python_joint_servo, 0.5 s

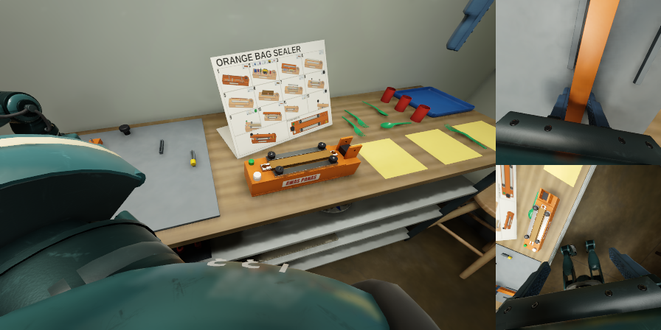R joints 149 14 -118 75 -34 98 -129, 411 -65 384, 0 0 -100, 0 -100 0, 110. L joints 77 130 -94 102 -85 75 -159, 114 637 29, 0 0 -100, -76 65 0, 31. Torso joints 321. Base. Head 34 46. Camera 96 46 430, 57 39 -72, 57 -82 0
right.servo_j([2.594, 0.243, -2.063, 1.314, -0.596, 1.719, -2.255])
right.gripper.move(0.110)
left.servo_j([1.348, 2.265, -1.645, 1.778, -1.477, 1.308, -2.781])
left.gripper.move(0.031)
torso.move(0.321)
base.move(0.000, 0.000, 0.000)
head.move(0.601, 0.800)

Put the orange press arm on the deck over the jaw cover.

right.servo_j([2.593, 0.243, -2.064, 1.316, -0.597, 1.717, -2.255])
left.servo_j([1.313, 2.294, -1.437, 1.882, -1.417, 1.456, -2.576])
left.gripper.move(0.000)
